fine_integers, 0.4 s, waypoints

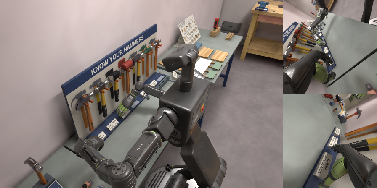R 501 -104 59, 38 2 -93, -1 100 2, 96, tips 15 -19 120, 21 114 120, 4 113 121, -13 114 118, -28 110 98. L 358 372 200, 34 0 -94, 0 100 0, 29, tips 15 -25 124, 24 -69 125, 6 -69 125, -9 -40 66, -21 -39 59. Base. Camera -265 850 1186, 43 -66 -62, -85 -53 -2
50093,-10360,5850,-142,27551,286,9600,1492,-1940,11975,2098,11410,11979,368,11296,12137,-1285,11376,11775,-2815,11037,9809,35786,37175,19961,59,27956,-8,2948,1499,-2461,12423,2368,-6915,12495,639,-6903,12534,-950,-4010,6605,-2098,-3878,5933,0,0,0

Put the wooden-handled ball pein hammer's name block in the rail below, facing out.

49745,-10325,6695,-140,27568,290,9600,1492,-1840,11975,2071,11205,12023,430,11371,12152,-1278,11384,11768,-2843,11130,9821,35803,37150,19962,60,27956,-5,2935,1512,-2404,12422,2365,-6920,12493,637,-6951,12533,-950,-4003,6604,-2124,-3886,5942,9,0,2
